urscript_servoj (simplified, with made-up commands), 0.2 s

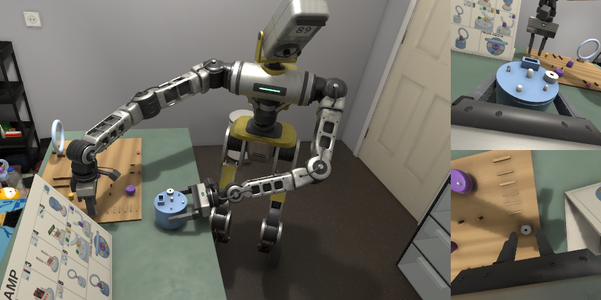R joints 74 40 -68 32 -106 85 54, 562 -466 46, 0 0 -100, 89 45 0, 36. L joints 51 1 -84 66 19 -1 -147, 491 -230 49, 40 -89 -20, -91 -41 -1, 103. Torso joints 350. Base. Camera 1208 40 798, -82 -13 -56, -22 97 9
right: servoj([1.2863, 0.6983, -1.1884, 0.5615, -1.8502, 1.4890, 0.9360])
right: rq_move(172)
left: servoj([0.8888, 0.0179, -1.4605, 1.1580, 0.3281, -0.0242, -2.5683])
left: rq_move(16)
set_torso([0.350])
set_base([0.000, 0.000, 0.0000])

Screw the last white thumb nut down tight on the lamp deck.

right: servoj([1.2809, 0.6914, -1.1887, 0.5516, -1.8501, 1.4805, 0.9335])
left: servoj([0.8884, 0.0170, -1.4596, 1.1563, 0.3277, -0.0232, -2.5687])
left: rq_move(34)
set_base([0.000, 0.000, 0.0001])
